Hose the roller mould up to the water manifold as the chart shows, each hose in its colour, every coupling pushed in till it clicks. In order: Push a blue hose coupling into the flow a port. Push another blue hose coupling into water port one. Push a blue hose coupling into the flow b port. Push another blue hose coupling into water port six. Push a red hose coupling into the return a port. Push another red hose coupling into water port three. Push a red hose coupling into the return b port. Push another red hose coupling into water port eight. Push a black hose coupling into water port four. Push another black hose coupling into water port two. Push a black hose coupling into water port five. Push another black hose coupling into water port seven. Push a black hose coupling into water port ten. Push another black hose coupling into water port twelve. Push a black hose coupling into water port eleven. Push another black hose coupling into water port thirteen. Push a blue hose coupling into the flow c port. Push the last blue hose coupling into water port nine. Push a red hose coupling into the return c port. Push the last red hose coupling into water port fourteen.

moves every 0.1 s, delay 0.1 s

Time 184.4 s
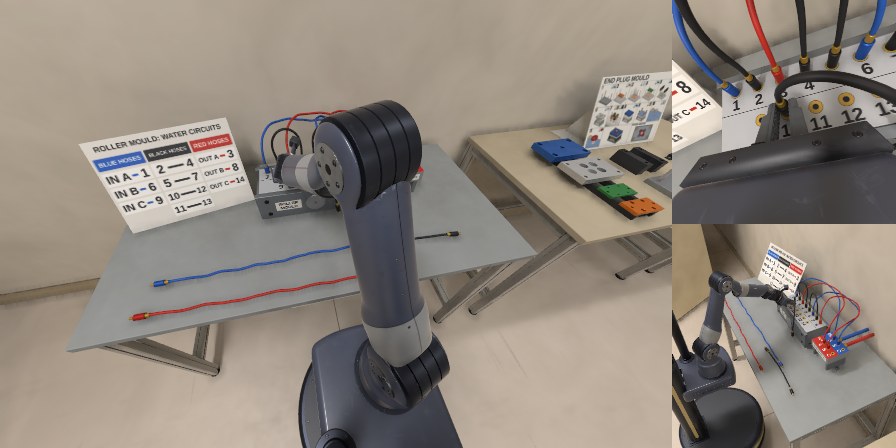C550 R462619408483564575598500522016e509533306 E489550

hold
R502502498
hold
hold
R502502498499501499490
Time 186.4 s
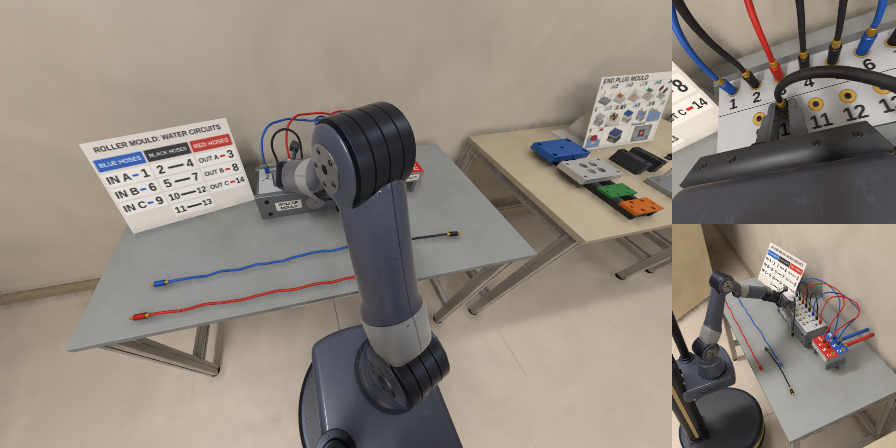C550 R462621408484562577598500521016e508533307 E489550

R502508499
R502507499
hold
hold
R502503499
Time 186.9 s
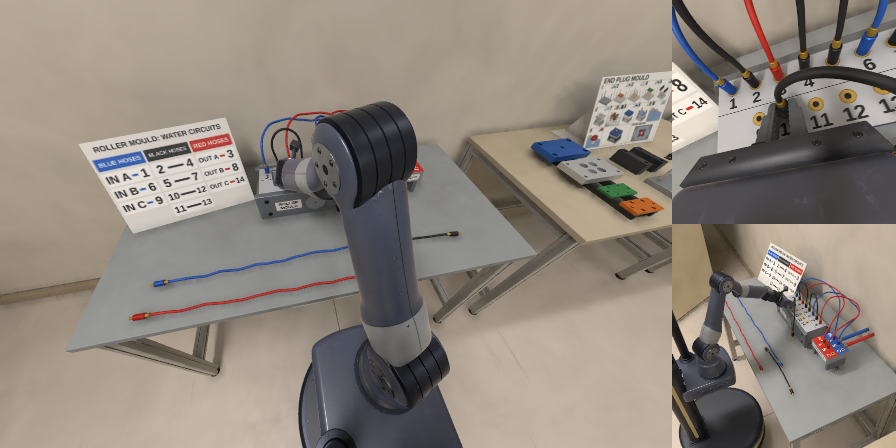C550 R462621408484563576598500521016e508533307 E489550

R501501499498500499510
R501500499
hold
hold
hold
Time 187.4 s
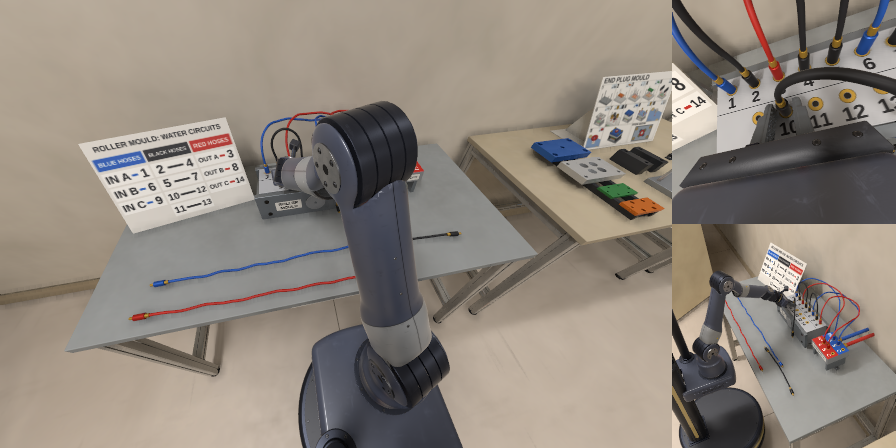C550 R462621408484564575598500521026e508533307 E489550

hold
R503493491
R505486481
R507478472
R507473468499501499500
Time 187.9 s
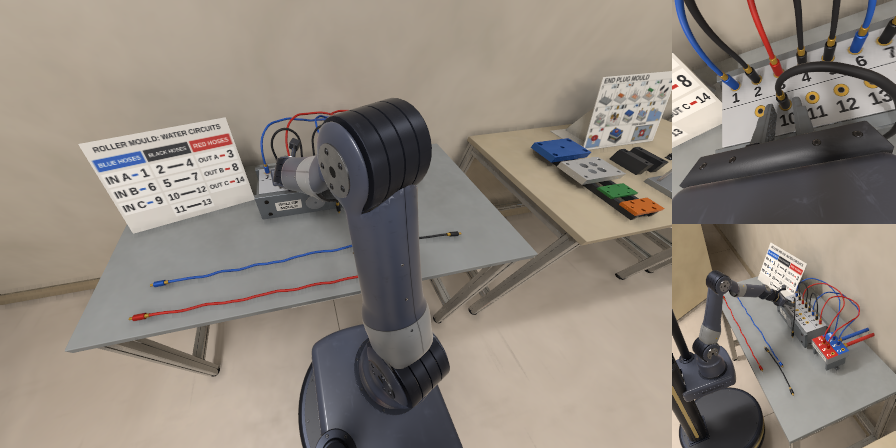C550 R463616401484564575598499521026e512529299 E489550

R508468466499503497500
R509466465498505496534
R512466465498506495500
R516470467498506494500
R527488473497506493500
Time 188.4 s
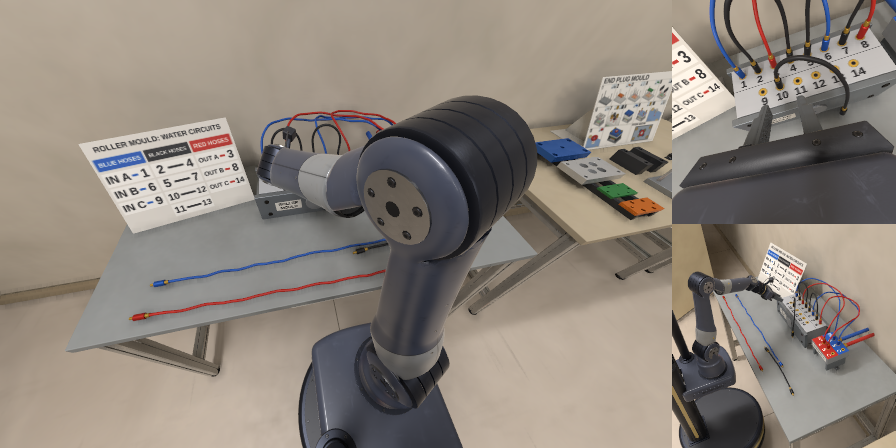C550 R469599382495567574599493513047e522523281 E489550

R537509480496506493500
R540525491497506494500
R539533498497506494500
R536538502497506494500
R533540502497506494500
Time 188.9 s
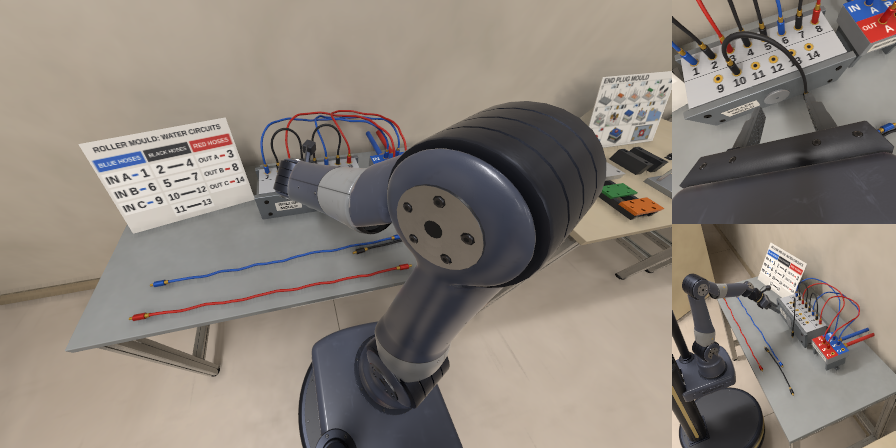C550 R489611378511571570598481503060e524523280 E489550

R531542502496506494500
R528541502496506495500
R521536501498505496500
R513529500499503497500
R508521500
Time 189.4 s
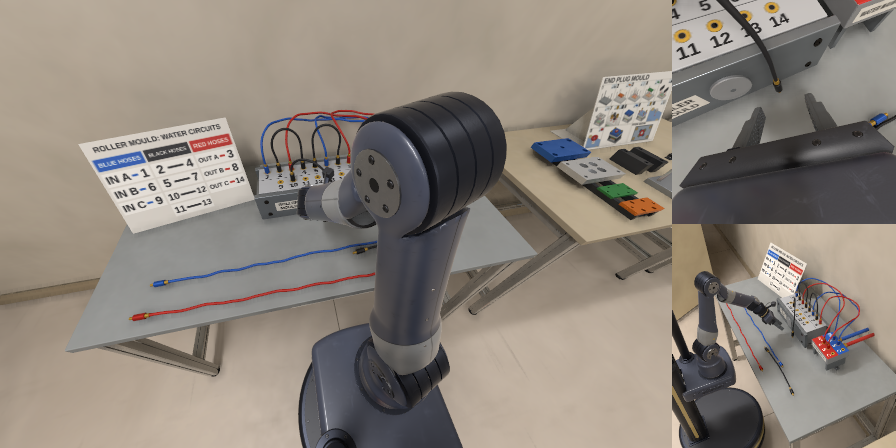C550 R501632379523573565596473496060e517526293 E489550

R505512500
R503506499
hold
R501500500
hold
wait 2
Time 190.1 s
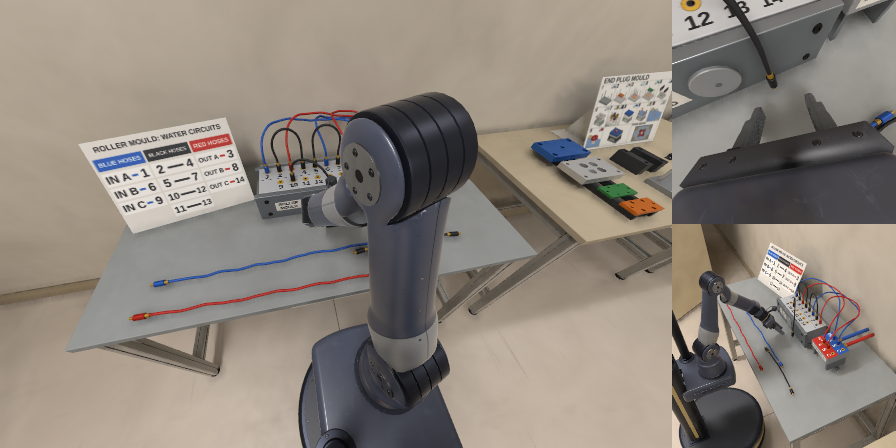C550 R503636379524573564596473495060e516527296 E489550

R501505504499497502475
R502510509498493504500
R503515514498490505500
R502517518498488507500
R501516521497487508500
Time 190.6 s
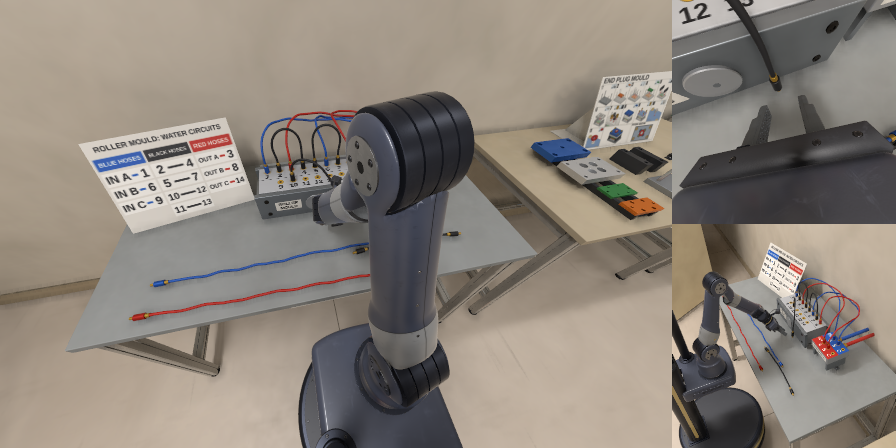C550 R503642385509576564598480510034e518529302 E489550

R500512521497488506500
R498508520499493504500
R498505517
R499502512
R499500507500500500500
